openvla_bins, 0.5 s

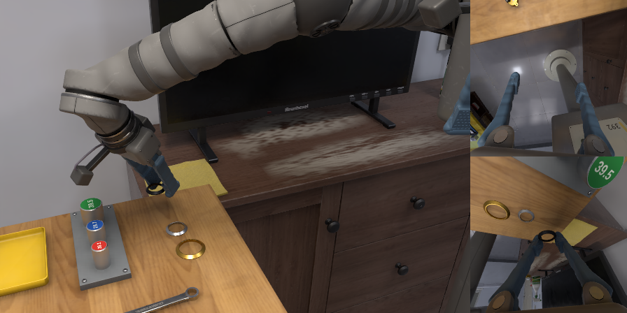R -134 50 880, 28 55 79, -81 -30 50, 26. L 266 -2 504, 0 86 51, 0 -51 86, 124. Camera 561, 0 -86 -51

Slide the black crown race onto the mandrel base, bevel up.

92 138 97 129 66 92 42 128 128 128 128 128 128 255
